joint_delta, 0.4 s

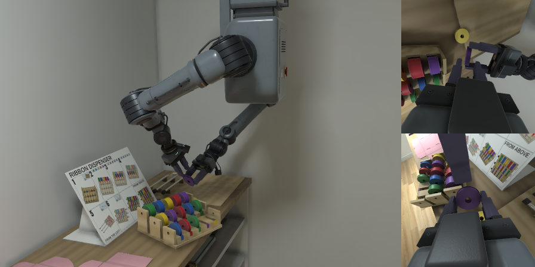R joints -10 59 -44 106 -12 9 25, 320 -180 134, 41 75 -53, 88 -48 0, 57. L joints 64 5 -99 81 -52 -1 131, 339 -146 181, -25 -46 -85, -41 -75 52, 30. Torso joints 761. Base. Camera -230 1409 677, 29 -94 -20, -96 -29 -3

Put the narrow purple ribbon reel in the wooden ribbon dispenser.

R501500500500500500500490 L475474487458519493480500 B500500500
